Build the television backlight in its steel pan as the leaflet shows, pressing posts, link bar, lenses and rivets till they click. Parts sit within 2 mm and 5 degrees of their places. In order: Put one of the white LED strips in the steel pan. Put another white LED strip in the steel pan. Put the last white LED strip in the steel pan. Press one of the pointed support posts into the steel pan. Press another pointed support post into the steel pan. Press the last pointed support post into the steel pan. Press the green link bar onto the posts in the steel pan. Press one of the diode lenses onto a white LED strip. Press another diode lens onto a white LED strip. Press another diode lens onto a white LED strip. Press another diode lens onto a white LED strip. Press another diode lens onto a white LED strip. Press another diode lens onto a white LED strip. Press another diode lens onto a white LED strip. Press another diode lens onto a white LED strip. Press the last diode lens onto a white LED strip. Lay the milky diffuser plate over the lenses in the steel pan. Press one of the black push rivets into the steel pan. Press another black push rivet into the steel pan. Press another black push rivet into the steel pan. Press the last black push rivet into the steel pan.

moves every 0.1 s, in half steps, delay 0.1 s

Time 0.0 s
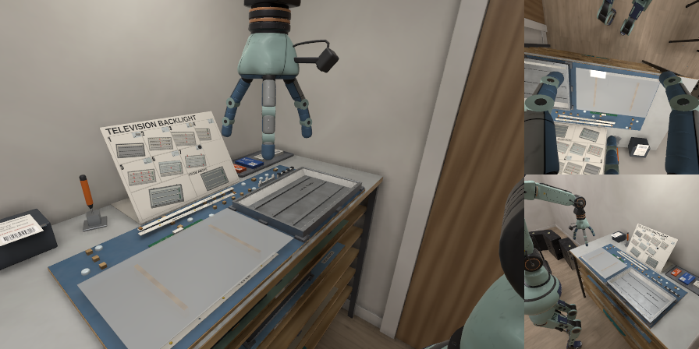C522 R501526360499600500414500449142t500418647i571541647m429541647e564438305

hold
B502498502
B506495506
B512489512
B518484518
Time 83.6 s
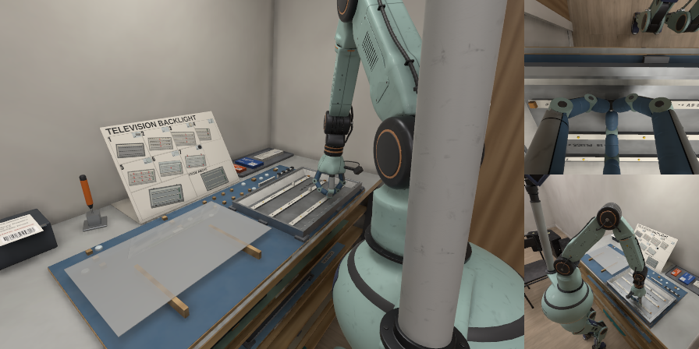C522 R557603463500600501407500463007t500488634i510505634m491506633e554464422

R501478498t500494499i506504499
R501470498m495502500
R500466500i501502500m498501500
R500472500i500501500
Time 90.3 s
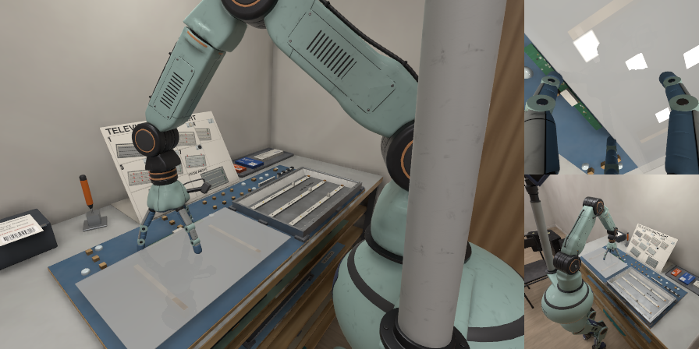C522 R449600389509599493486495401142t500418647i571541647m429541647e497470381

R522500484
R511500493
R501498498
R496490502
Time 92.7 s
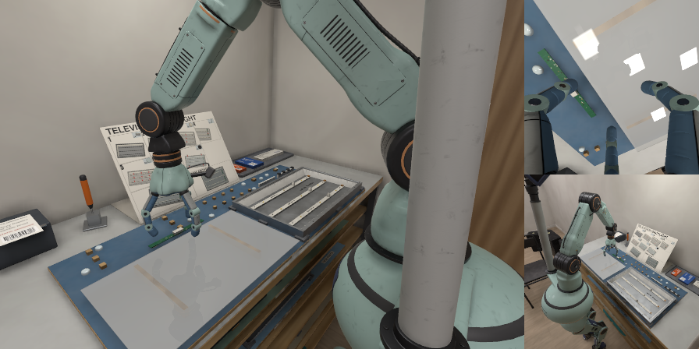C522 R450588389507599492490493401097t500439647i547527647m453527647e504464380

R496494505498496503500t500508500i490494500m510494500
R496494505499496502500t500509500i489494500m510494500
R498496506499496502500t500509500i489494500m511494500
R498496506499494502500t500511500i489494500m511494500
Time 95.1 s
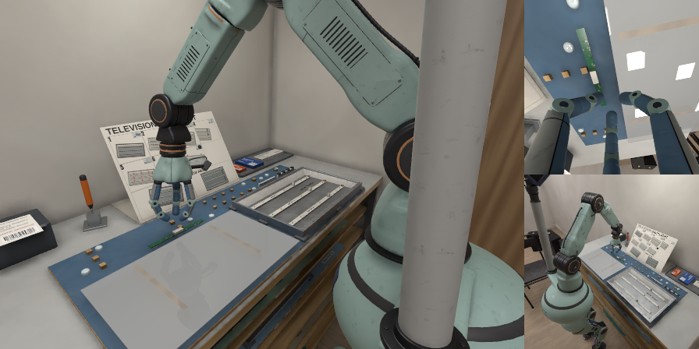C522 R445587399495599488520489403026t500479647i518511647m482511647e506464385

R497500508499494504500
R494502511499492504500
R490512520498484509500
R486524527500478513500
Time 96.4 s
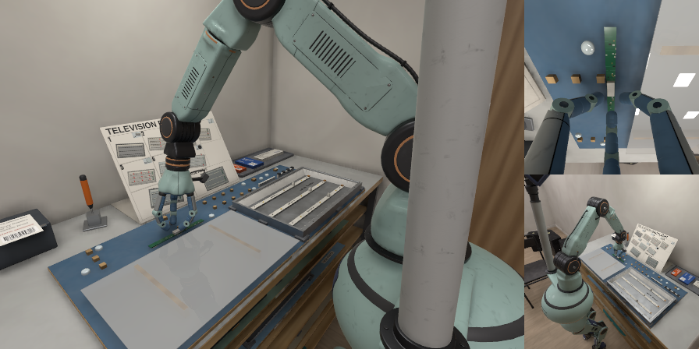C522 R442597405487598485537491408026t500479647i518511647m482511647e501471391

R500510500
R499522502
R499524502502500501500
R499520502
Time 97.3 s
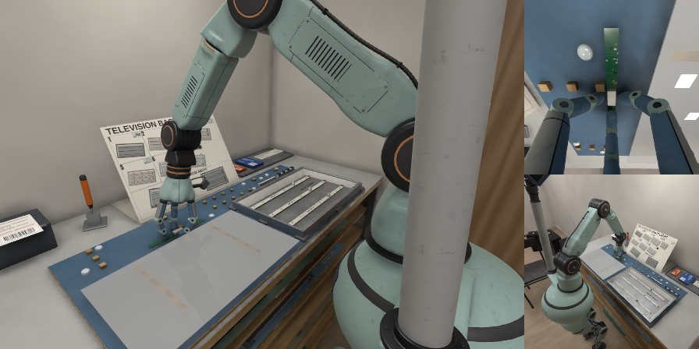C522 R441602405487598486537492408026t500479647i518511647m482511647e499473392

hold
Rt500506500i496497500m504497500
Rt500506500i495497500m505498500
Rt500501500i499500500m501500500
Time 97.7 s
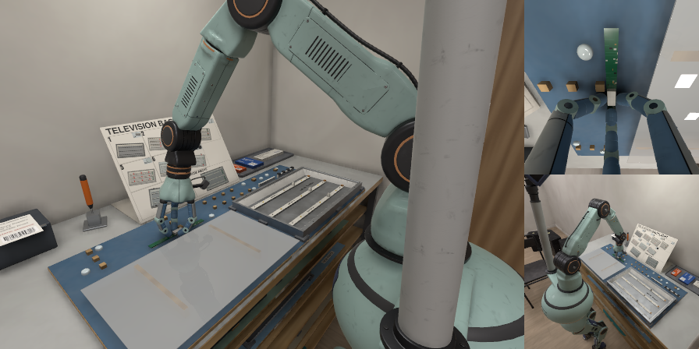C522 R441602405487598486537492408017t500484647i514508647m485508647e499473392

Rt500505497i494497497m506497497
Rt500508495i489494493m510494494
Rt500512494i486491491m514492492
Rt500510495m510494494
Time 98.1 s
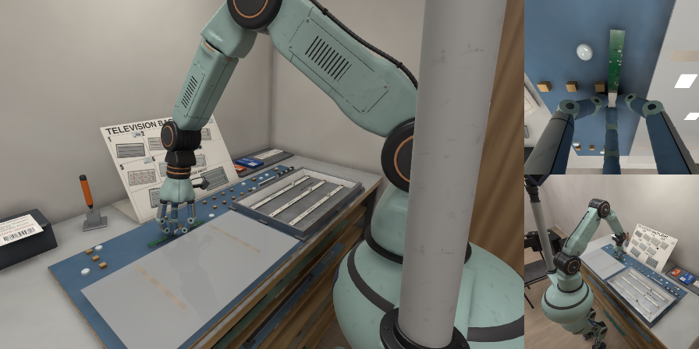C522 R441603405487598486537492408009t500487645i511508645m491505644e499473392

Ri489490493
Rt500507497i492492495m505497497
hold
Ri492492495
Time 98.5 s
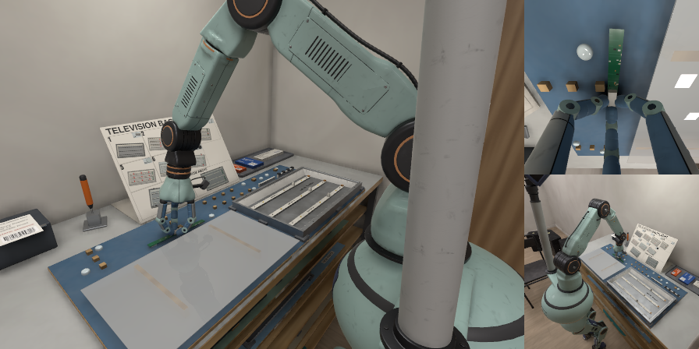C522 R441603405487598486537492408008t500487646i511507645m492505644e499473392

R500494500
R500484500
R502470501
R503454502501502498500
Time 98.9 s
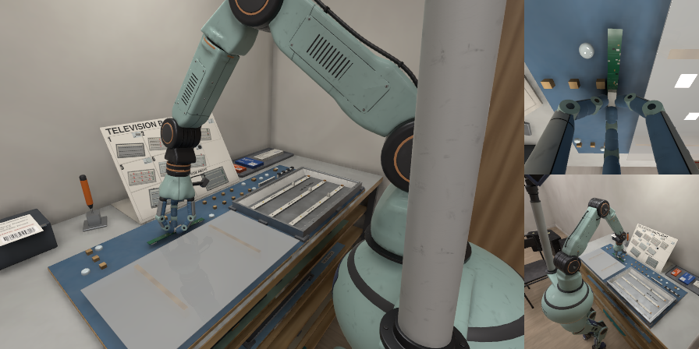C522 R441600405487598486537492408008t500487646i511507645m492505644e500472391

R519450515501508498500i492491495
R543458533500516497500
R565474550500524497500
R578488563501530496500
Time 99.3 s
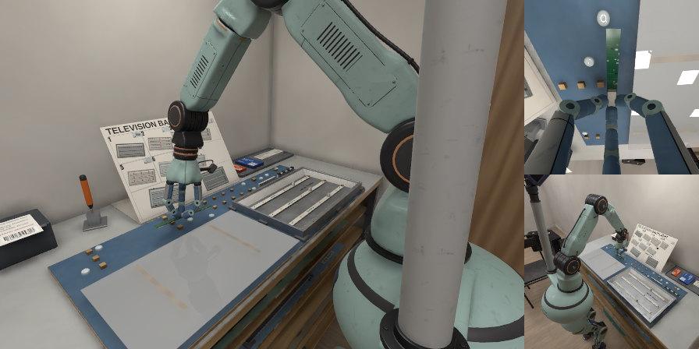C522 R450590412487598488526492404008t500487646i512507646m492505644e509464391

R585498566501532496500
R585500566502532497500t500509496i491490494m506497497
R587500567502532497500t500510495i490489493m508496496
R586500569502534497500t500511494i488488491m509495494
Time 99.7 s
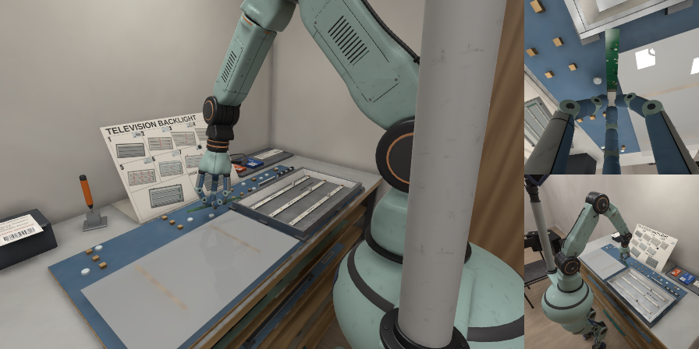C522 R466590425486599491505492400008t500487646i512506646m492505644e516461395

R586502569502534497500t500512494i487488491m509495494
R587500567502532497500
R587500567501532498500m508495495
R585500566501534498500
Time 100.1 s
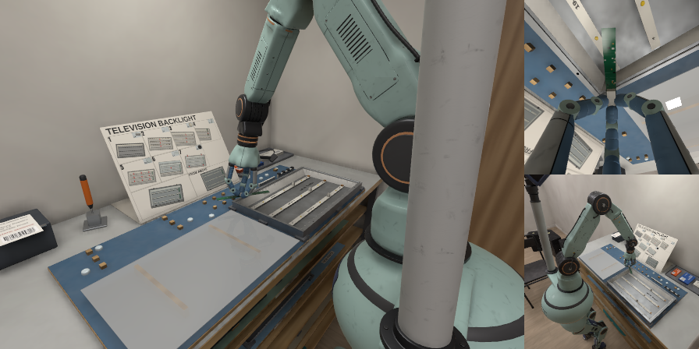C522 R488590442486599496477493403007t500487646i512506646m493504643e527458403

R585500566501534498500
R585500566501532498500
R587502567501532498500
R587500567501532498500
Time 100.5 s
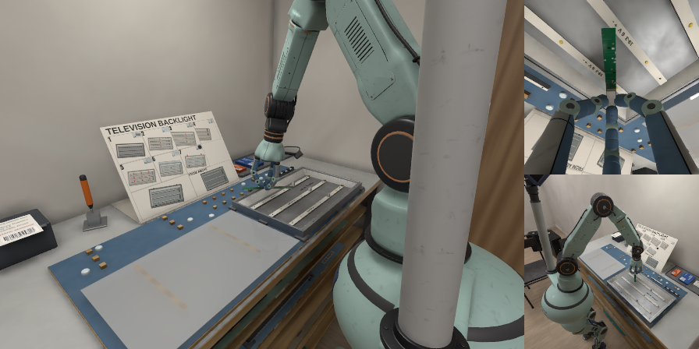C522 R504590455485599500456493411007t500487646i512506646m493504643e533458407

R585500566503532500500
R584500568503534500500t501512494i487488491m507495496
R585500566502534501500
R587500567502534501500
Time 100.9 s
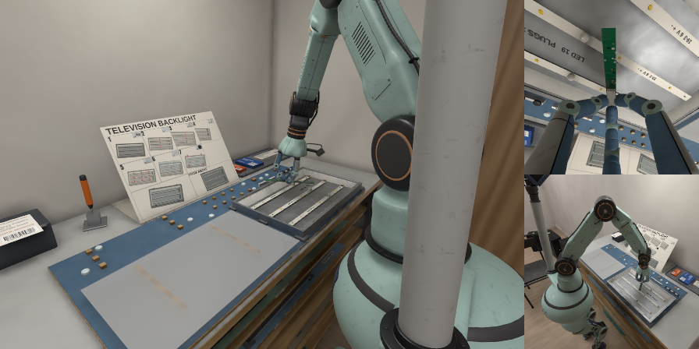C522 R525590472485599505433493426007t500487646i512506646m493504644e544460415

R587500567502532501500
R585502566502532501500
R584500568502534501500
R583500566502532501500
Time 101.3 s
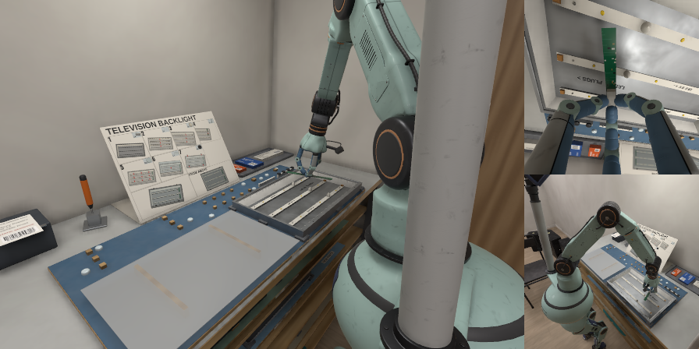C522 R542590485485599508418492443007t500487646i512506646m493504644e551463421

R577506560503528502500
R563516549502524504500
R543524533502518501500t501513493i487487490m506496496
R521528516
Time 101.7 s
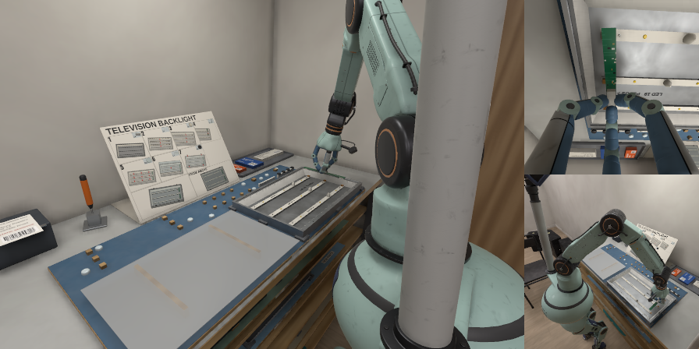C522 R558592497484598512409490461007t500487646i512506646m493504644e560469428

R505522504
Rt501512493
hold
R498500499t501512494i487487491
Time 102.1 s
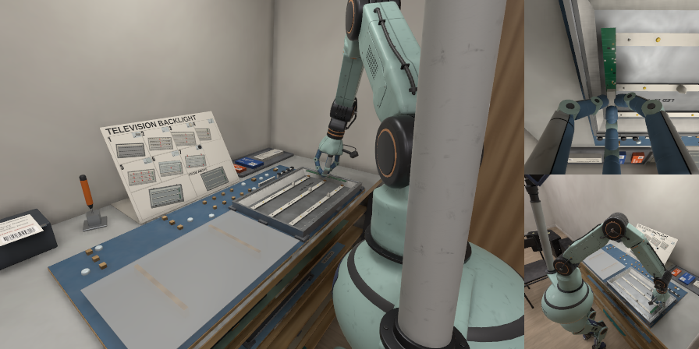C522 R559596499485598513408491462007t500487646i512506645m493504644e561472430

hold
hold
Rt501513493i486487490
hold
Rt501513493m505496497
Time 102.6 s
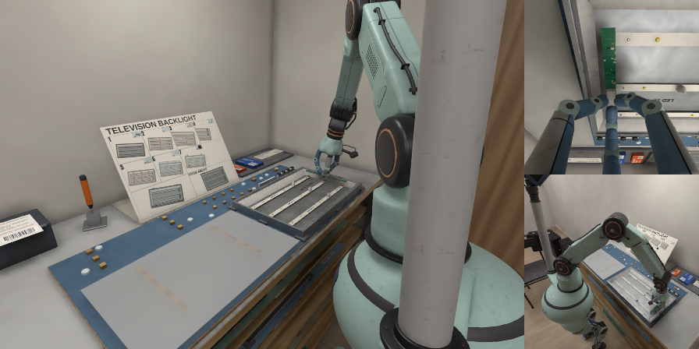C522 R559596498485598513408491462007t500487646i512506646m493504644e561472430

Rt501512494i487487491
Rt501512494
R500502500500502500500t501512494i487487490
R501506498500504500500t501513494
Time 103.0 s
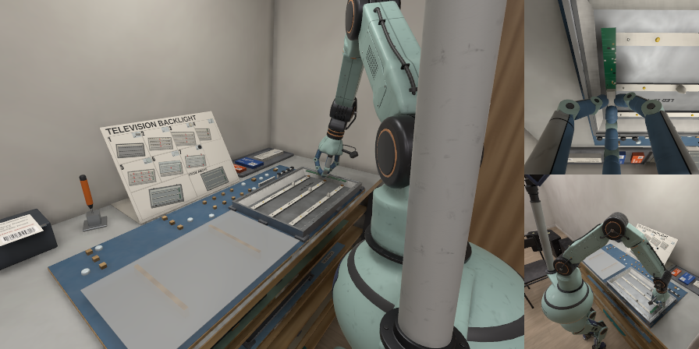C522 R559596498485598513408491462007t500487646i512506646m492504644e561472430

R501510498500504497500t501513494m505496497
R501512498500504497500t501513493
R500510500t501512493
R500510500t501512494
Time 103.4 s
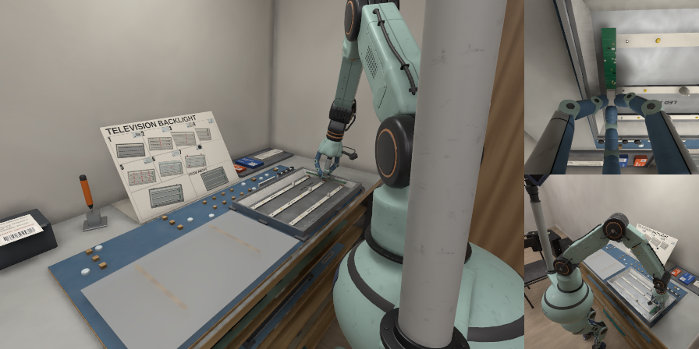C522 R559598498487598513407492465007t500487646i512506645m492504644e561473431

Rt501512494
Rt501512494m504497497
R500500500t501513493
Rt501513493
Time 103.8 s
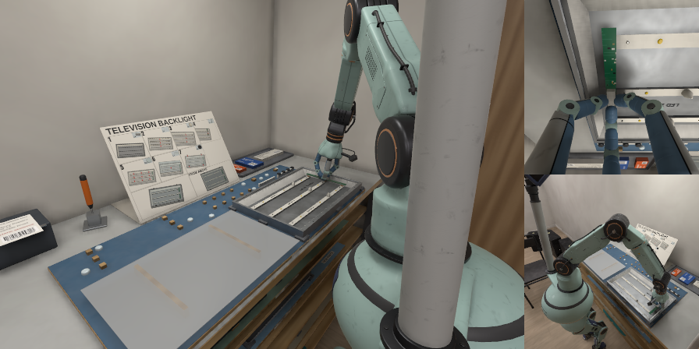C522 R559599498487598513407492465008t500486646i512506645m492504644e561474432

Rt501512494
Rt501512494i488487491
Rt501512494
R500504500t501512494
R500510500t501512494
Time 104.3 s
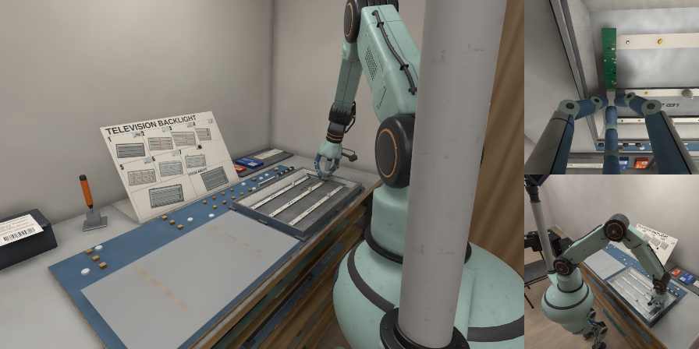C522 R559599498487598513407492465008t500487646i512506645m492504644e561474432

R501514498t501512494
R501516498t501512494
R501520498t501512494
R500524500i486492492m511494494
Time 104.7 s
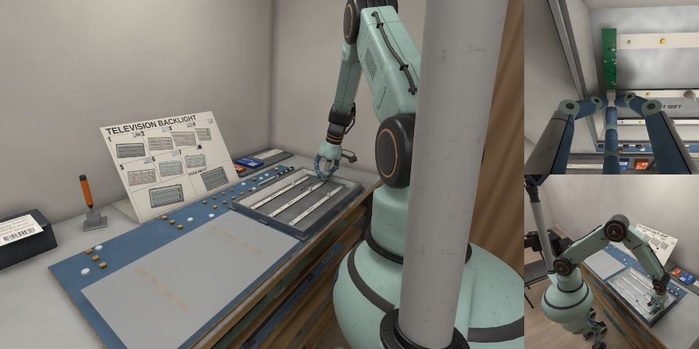C522 R559600498487598514407492465008t500487646i511506645m491505644e561475432

R500524497
R500524497
R500518497498502499500
R500508497
R500500497
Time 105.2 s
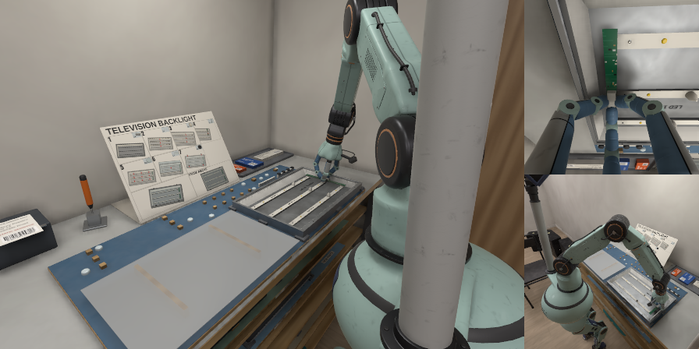C522 R559600498487598514406493466007t500487645i511507645m492505643e561474432

R500492497
R500490497
hold
hold
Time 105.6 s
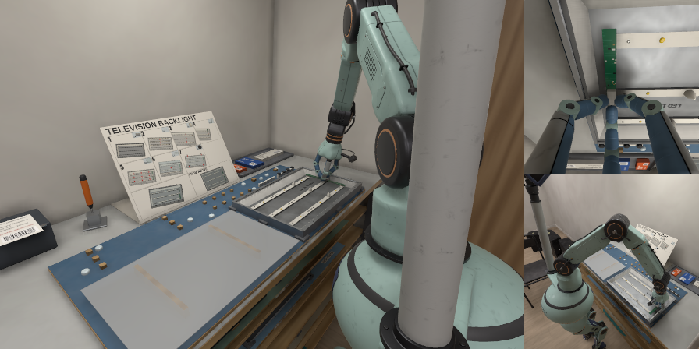C522 R559600498487598513406493466007t500487646i511507646m493504643e560474432

Ri485491491m508495495
hold
R501494498
hold
R501496498t500507497i493495496m503498498
R501500498t500499500i500499500m499501501
Rt500498500i502501500m497502501
Rt500496500i504502500m495503501
R501496498t500495500i505502500m492505502
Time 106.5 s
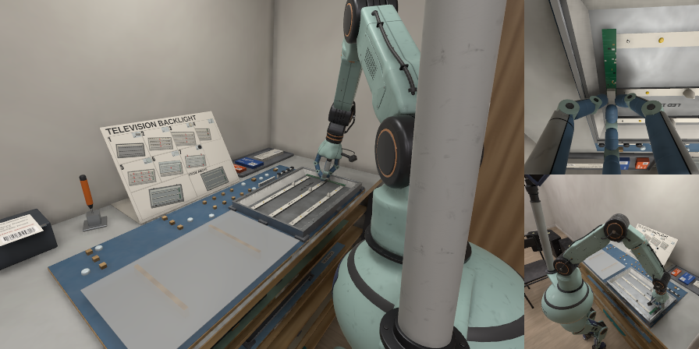C522 R559599498487598514406493466008t500485647i512508647m494503642e560474432

R500484500t500495500i505502500m489506503
R500474500t500497500m492504503
R500474500m495503502
R498482499
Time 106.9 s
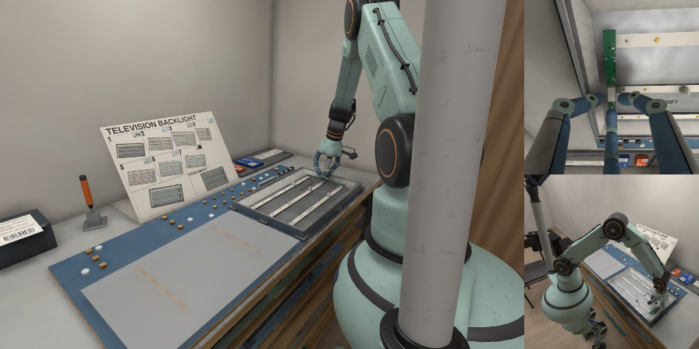C522 R559596498488598514406493466023t500479647i517510646m484509645e560472430

hold
hold
hold
Rt500497501i503502501m497502501
Rt500482505i516509505m484509505
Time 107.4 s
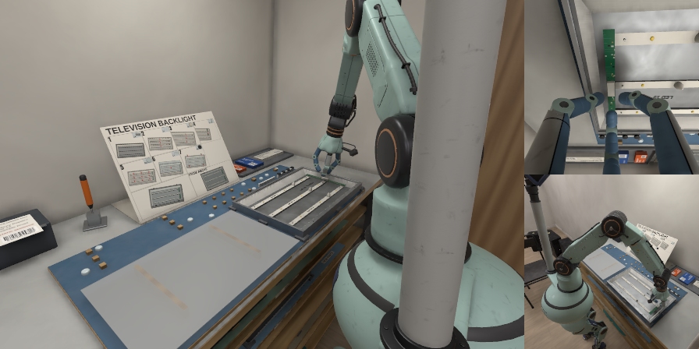C522 R559594498488598513406493466025t500479647i518510646m483510646e560471429

Rt500465505i534520505m465520505
Rt500448500i545526500m454526500
Rt500458496i539523496m461523496
Rt500473494
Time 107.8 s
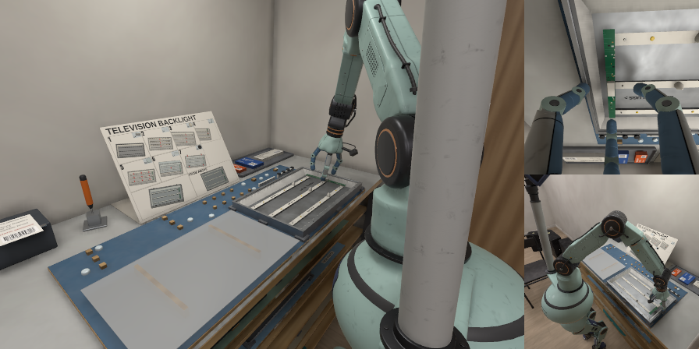C522 R559594498488598513406493466111t500436651i554531651m445531651e560471429

Ri511506496
hold
hold
Rt500499500
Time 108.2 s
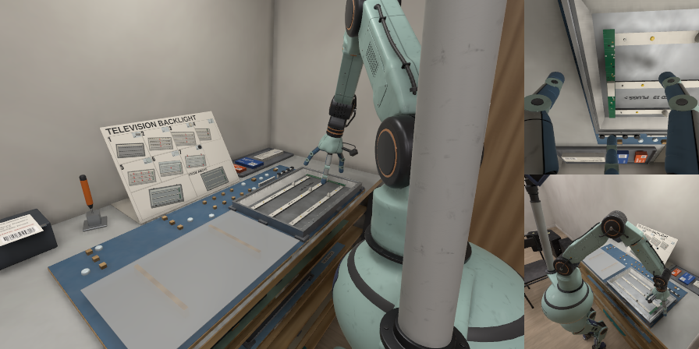C522 R559594498488598514406493466142t500419646i571541647m430541647e560471429

hold
R499492502
R496478502
R477474500501500498500
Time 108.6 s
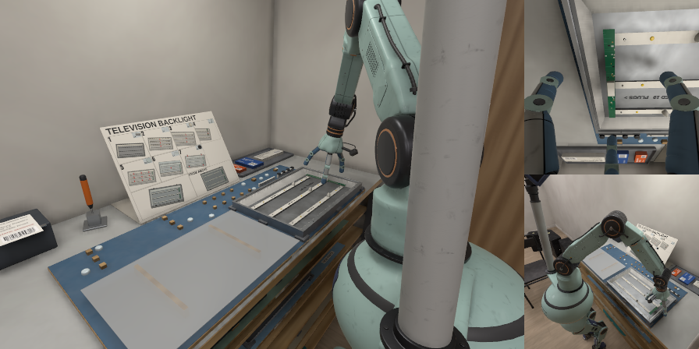C522 R559593498488598514406493466142t500418646i571541646m430541647e560469428

R444484500502498497500
R418492502504498495500
R402498502505500494500
R395500502506500492500
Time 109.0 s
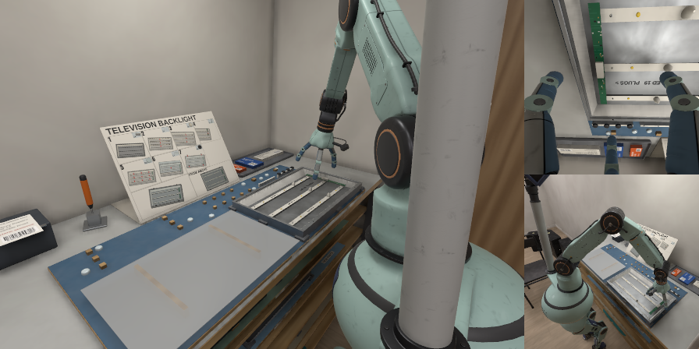C522 R548589498490598515406496465142t500418646i571541646m430541647e554468426

R395500502506500492500
R395500502505500494500
R395500502505500494500
R396500503505498494500
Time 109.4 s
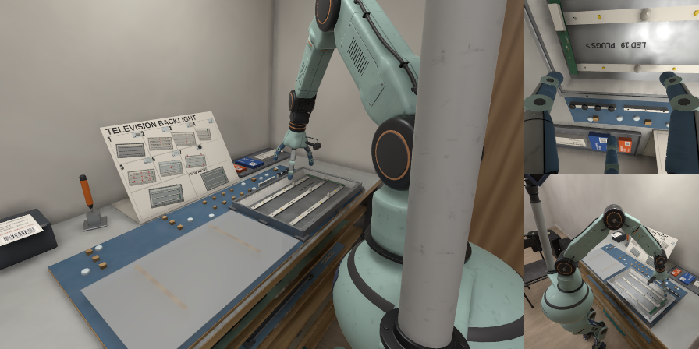C522 R525589499495598519406502465142t500418646i571541646m430541647e542469424

R395500502505498494500
R402500502505500494500
R413500501505500494500
R436504501504500495500
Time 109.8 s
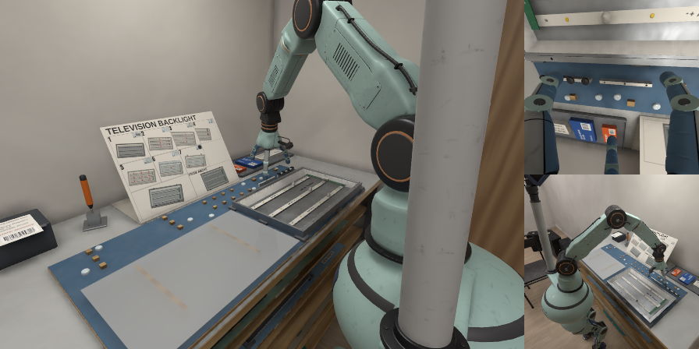C522 R503589499501597523407509465142t500418646i571541646m430541647e530474423

R464514500
R484514501
R494506501
hold
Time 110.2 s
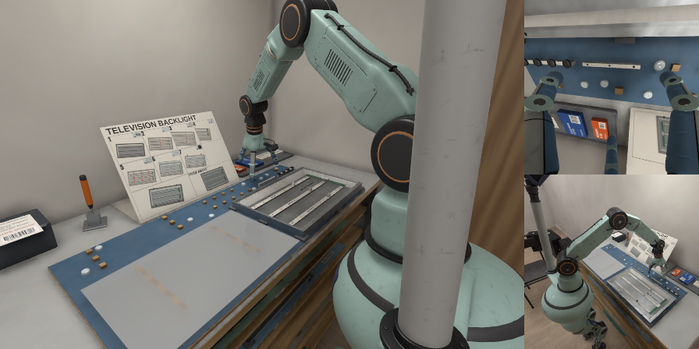C522 R493591499503597524407511465142t500418646i571541646m430541647e524478423

hold
hold
hold
R511508496501500498500
R520516490
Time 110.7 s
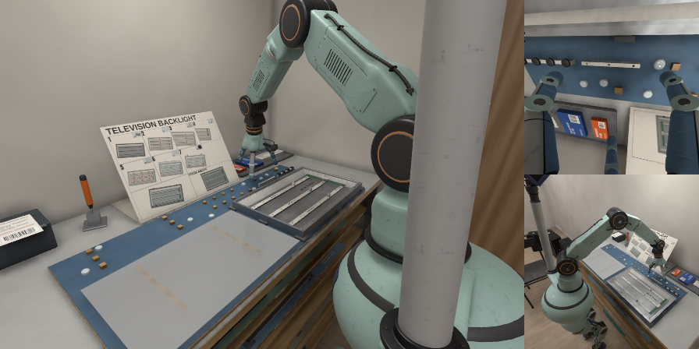C522 R494592499503597525407512465142t500418646i571541646m430541647e524478423

R516520492
R508520496
R501520498
R497518500
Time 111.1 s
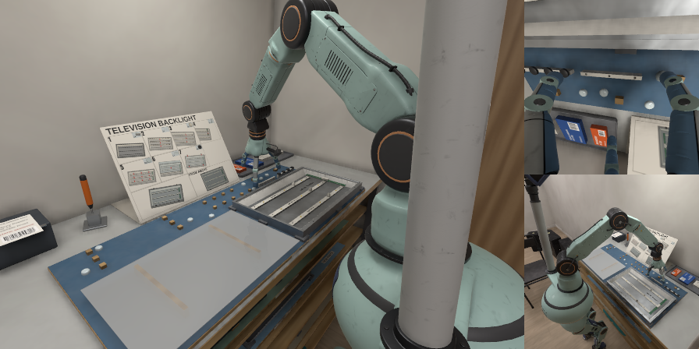C522 R496596498503597525407512465142t500418646i571541646m430541647e525478424

R491512505
R485504509
R480504512i498501501
R481502511502500501500i497501501
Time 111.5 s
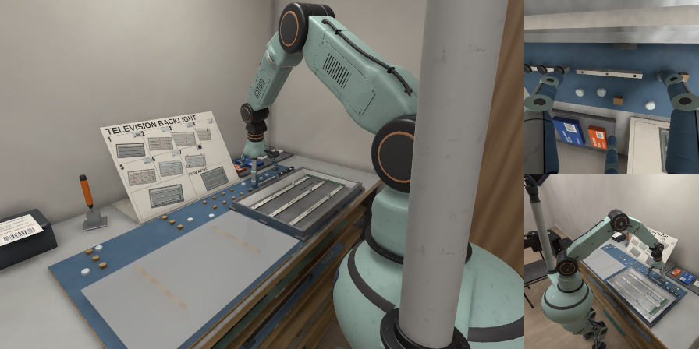C522 R494597499503597524407512465142t500418646i573540646m430541647e524481425

R489494507
R495486504i496501501
R494478505
R489476507i500500501
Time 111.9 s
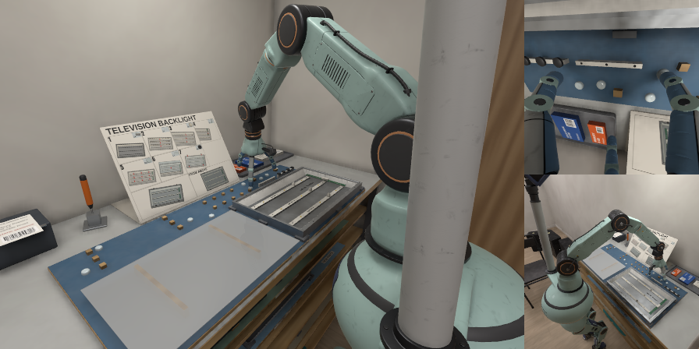C522 R491595500503597524407512465142t500418646i570542647m430541647e523482425

R488480509i501499500
R491486508
R495492504
hold
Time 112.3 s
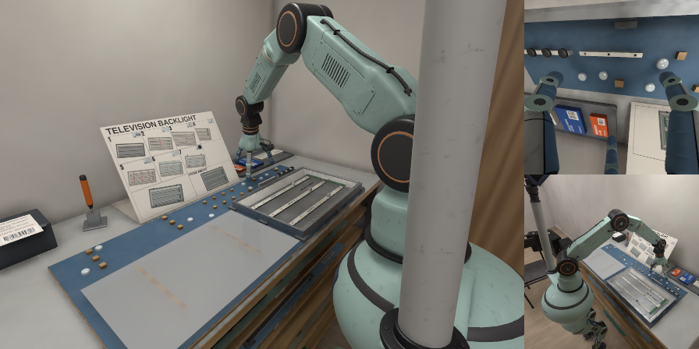C522 R489591502503597525407512465142t500418646i571541647m430541647e523481425

R500500500
hold
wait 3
R501500493497506500500t500513500i490494500m510494499
R500500487495512504500
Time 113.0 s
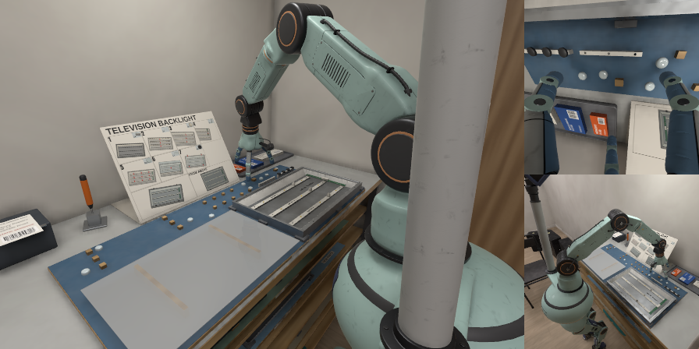C522 R489591502503597524407511465142t500418646i571541647m430541647e523481424

R500500487496510505500t500511500i491495500m508495499
R500500490498508503500t500507499i491495499m509495499
R499500494497506500500t500506500i491495500m510494500
R499500494497506500500t500505500i490495500m511494500
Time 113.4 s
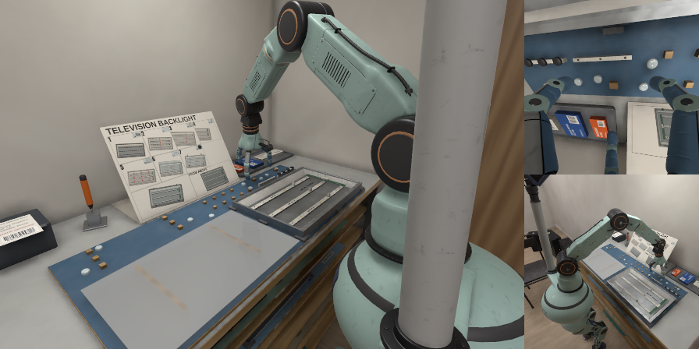C522 R489591499502598521404508472113t500434646i555532647m445532646e523480424

R499500494499506502500t500506500i490494500m511493500
R501500493499504502500t500507500i490494500m511494500
R501500493497504500500t500508500i490494500m511494500
R499500494497506500500t500508500i490494498m511494496
